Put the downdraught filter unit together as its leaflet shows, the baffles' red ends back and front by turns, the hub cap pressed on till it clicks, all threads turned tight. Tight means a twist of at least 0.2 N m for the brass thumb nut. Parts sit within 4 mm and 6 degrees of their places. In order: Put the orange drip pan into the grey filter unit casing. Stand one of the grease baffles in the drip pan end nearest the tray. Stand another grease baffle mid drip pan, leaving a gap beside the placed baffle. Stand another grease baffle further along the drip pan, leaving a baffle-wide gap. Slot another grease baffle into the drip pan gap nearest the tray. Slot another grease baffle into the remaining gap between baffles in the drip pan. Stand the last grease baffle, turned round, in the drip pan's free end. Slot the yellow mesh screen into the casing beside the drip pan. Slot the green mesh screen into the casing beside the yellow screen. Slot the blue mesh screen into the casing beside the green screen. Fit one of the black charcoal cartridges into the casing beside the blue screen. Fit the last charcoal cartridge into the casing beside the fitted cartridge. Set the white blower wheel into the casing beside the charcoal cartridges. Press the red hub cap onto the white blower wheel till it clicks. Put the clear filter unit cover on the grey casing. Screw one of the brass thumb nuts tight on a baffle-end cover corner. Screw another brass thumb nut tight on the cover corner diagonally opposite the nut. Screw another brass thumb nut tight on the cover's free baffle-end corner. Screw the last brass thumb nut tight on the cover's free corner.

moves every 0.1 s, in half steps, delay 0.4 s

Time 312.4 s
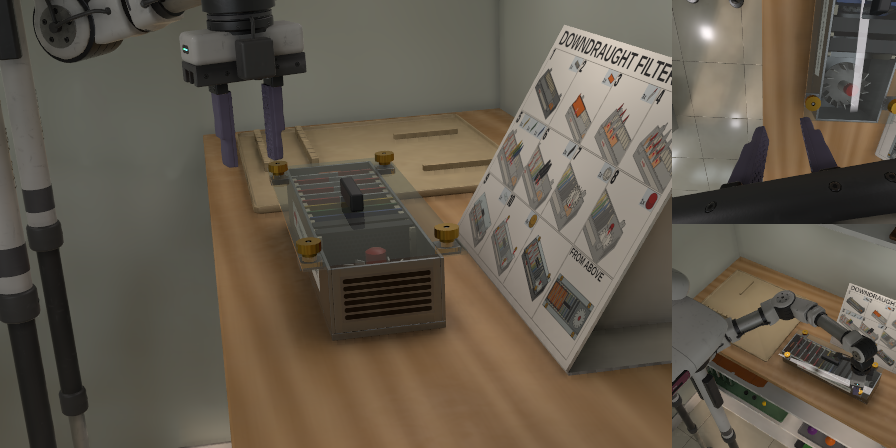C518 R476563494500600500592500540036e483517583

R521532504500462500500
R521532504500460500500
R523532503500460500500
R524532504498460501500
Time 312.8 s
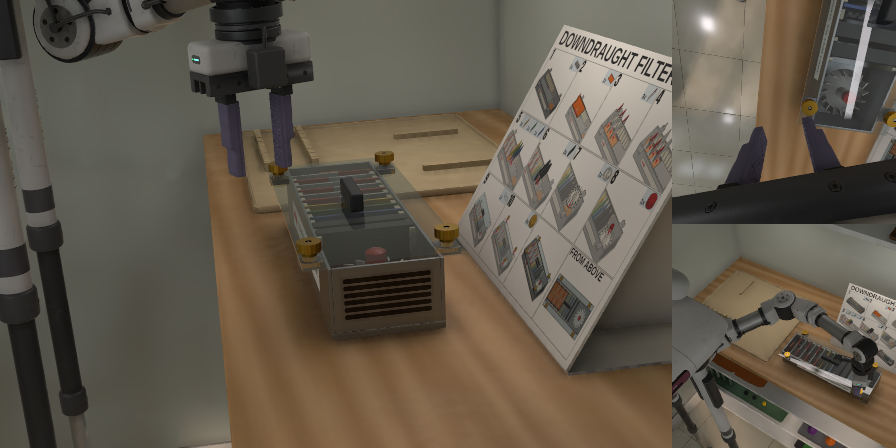C518 R478566494500600500585500552040e484518584

R524532504498460501500
R522532505500460500500
R518528503500464500500
R514522501500472500500
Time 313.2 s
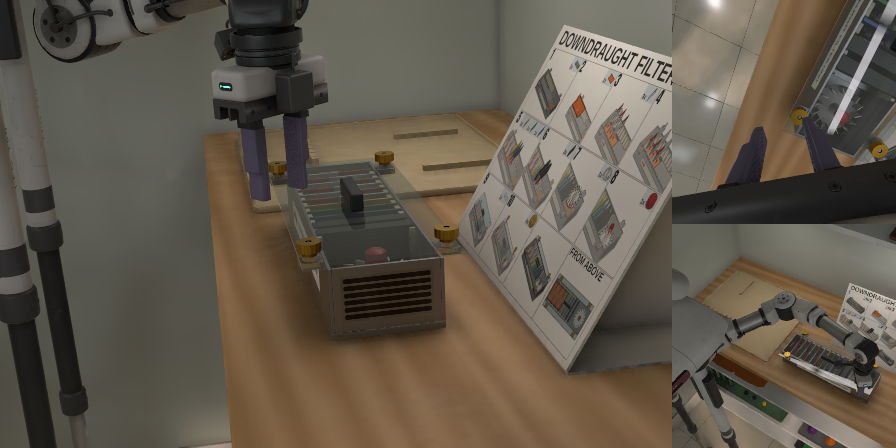C518 R482573495500600501568500574040e485521585

R510514501500482500500
hold
hold
R500500500
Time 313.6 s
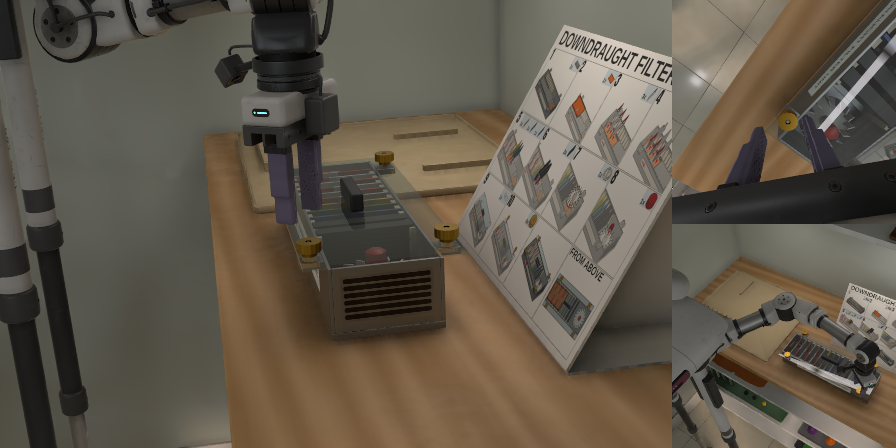C518 R486579496500600500546500589040e486524586

hold
hold
R500508500
R500518500
R500526500
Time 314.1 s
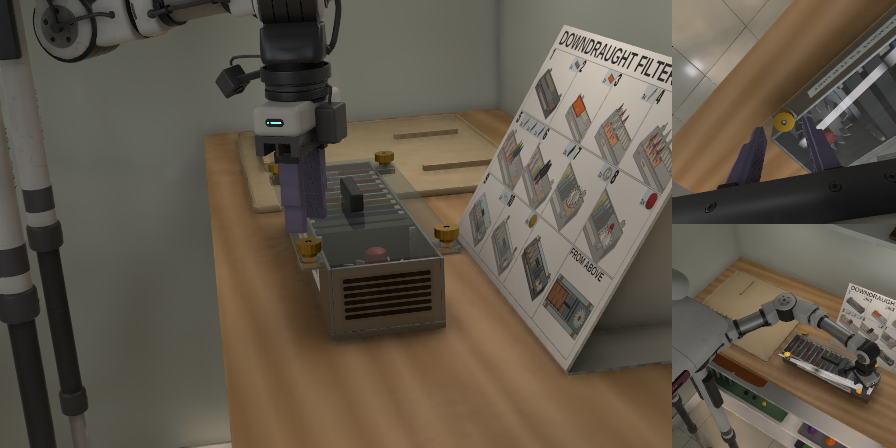C518 R488581496500600500538500592040e486524587

R500528500
R500526500
R500522500
R500514500
hold
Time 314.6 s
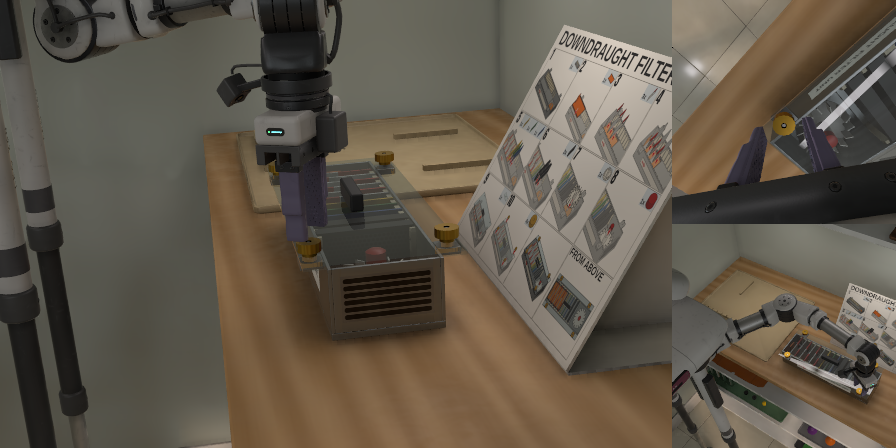C518 R488584496500600500538500592040e487526587

hold
R500500500500500500460
hold
hold
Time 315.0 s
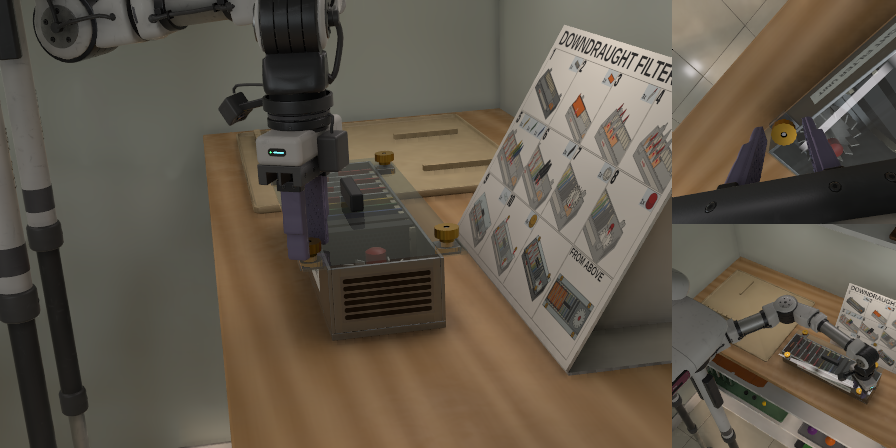C518 R488588496500600500538500592040e487528587

hold
hold
hold
hold
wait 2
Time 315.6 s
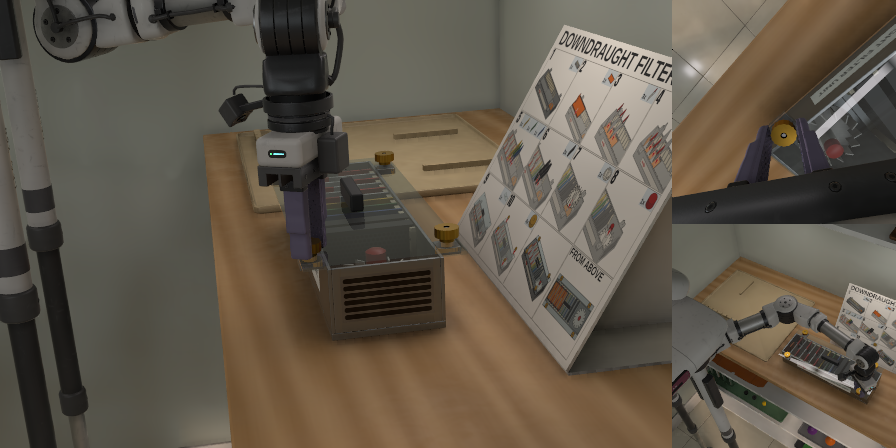C518 R488588496500600500538500592026e487528587

hold
R500500500500508500500
R500500500500516500500
R500500500500522500500
R500500500500522500500
R500500500500522500500
R500500500499522498500
R500500500499522498500
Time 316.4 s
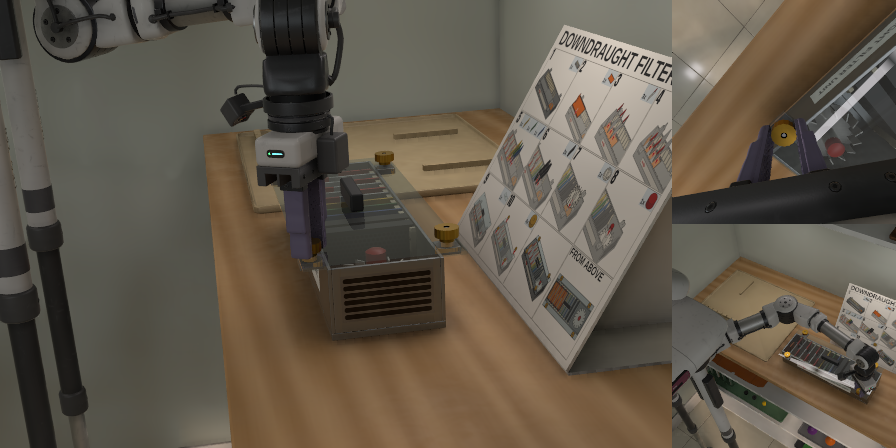C518 R488588496500600500543500590025e487528587

R500500500500522500500
R500500500500518500500
R500500500500514500500
R500500500500498500500
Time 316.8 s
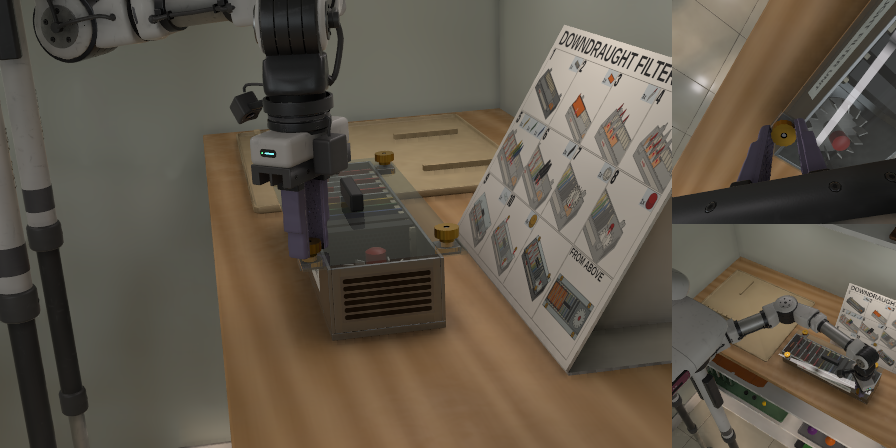C518 R488588496500600500556500583025e487528587

hold
hold
hold
hold
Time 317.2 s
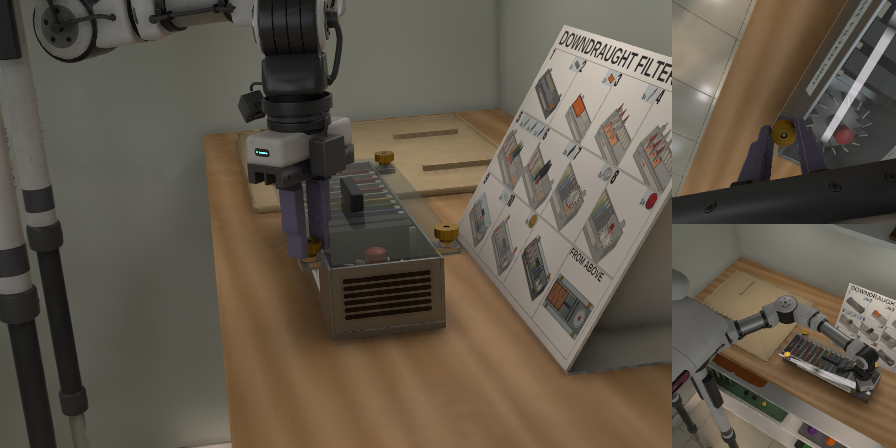C518 R488588496500600500565500576025e487529587

R500500500500500500512
hold
hold
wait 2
R500490500
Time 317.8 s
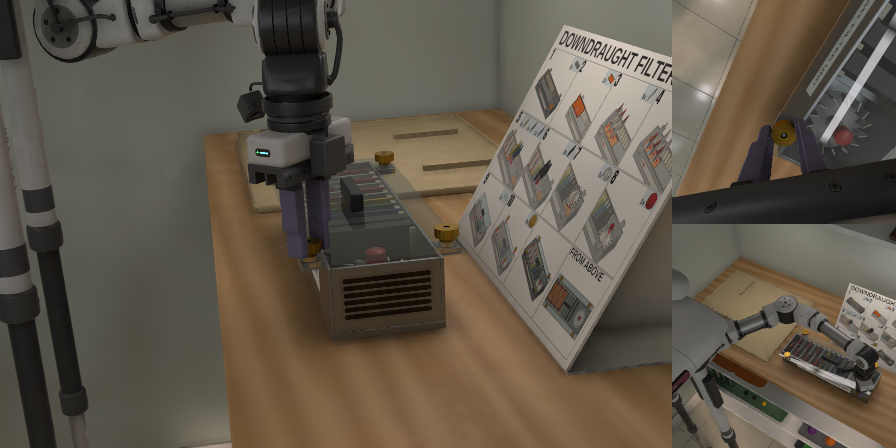C518 R488588496500600500563500578024e487529587

R500478500
R498458501
R496442500
R482428497
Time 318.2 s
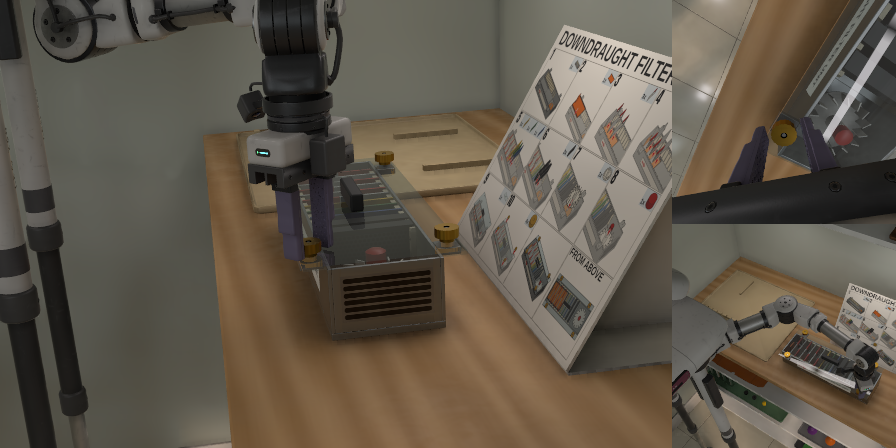C518 R488588496500600500563500578036e487529587

R465424493
R451430492
R446440492
R457458495
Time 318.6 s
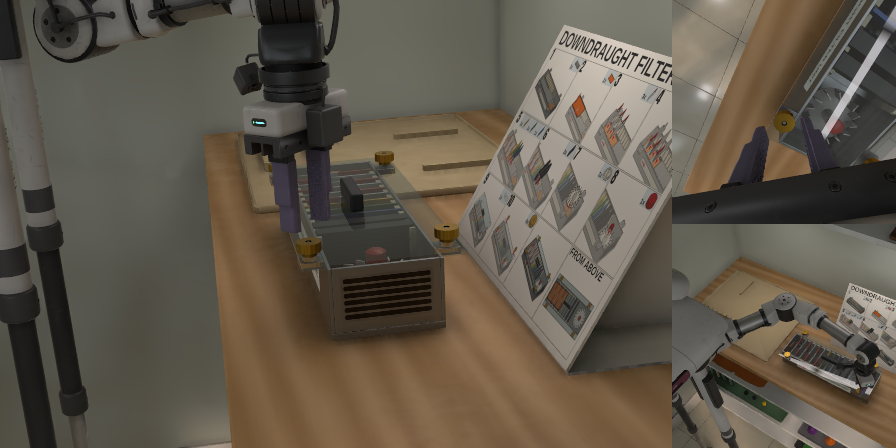C518 R487579496500600500563500578036e487525587

R472472496
hold
hold
R500500500
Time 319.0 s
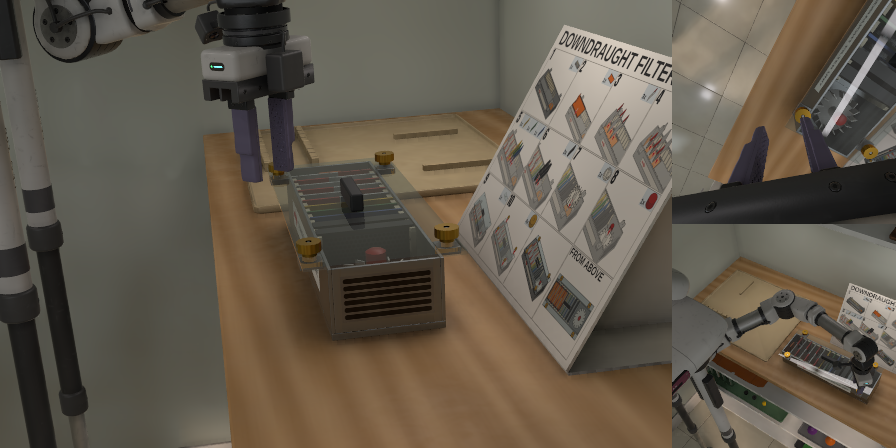C518 R478566495500600500563500578036e484518585

R500500500
hold
hold
hold
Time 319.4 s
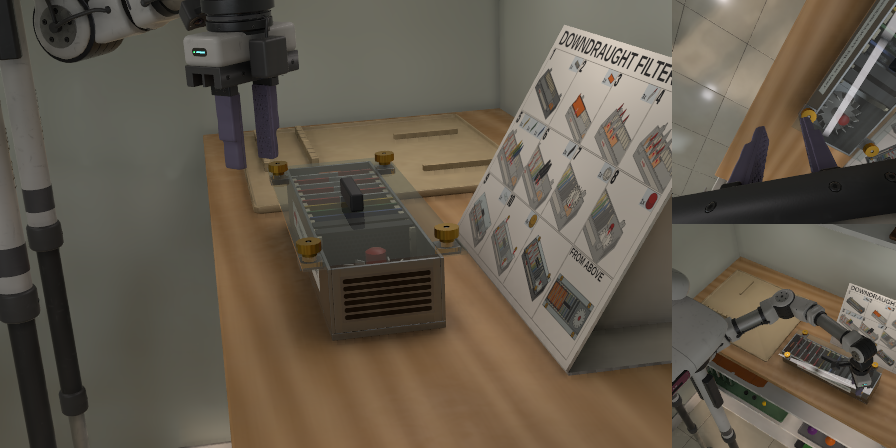C518 R476563494500600500563500578036e483516584

hold
hold
hold
hold
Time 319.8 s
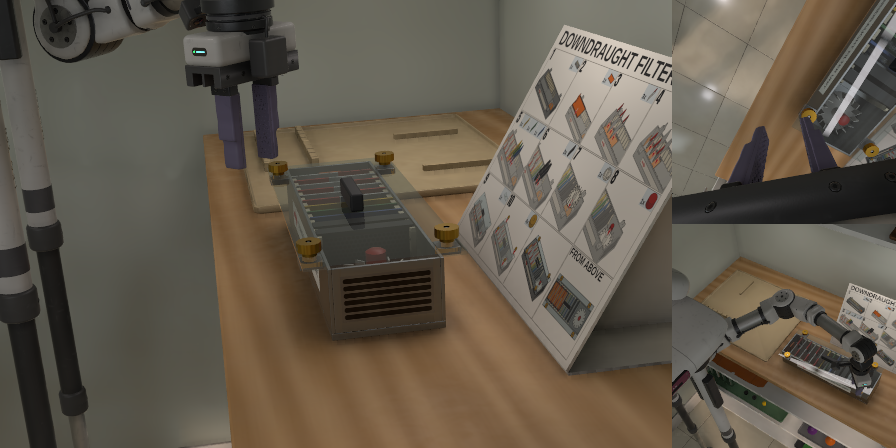C518 R475563494500600500563500578036e483516584

hold
hold
hold
hold
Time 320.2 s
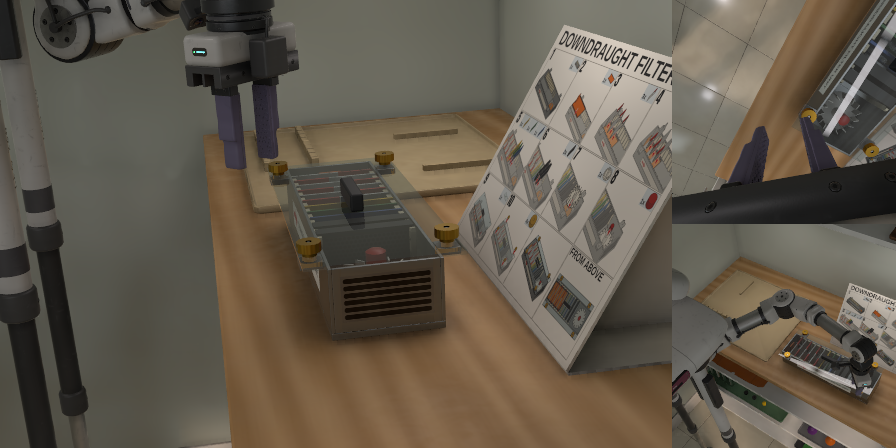C518 R475563494500600500563500578036e483516584

done
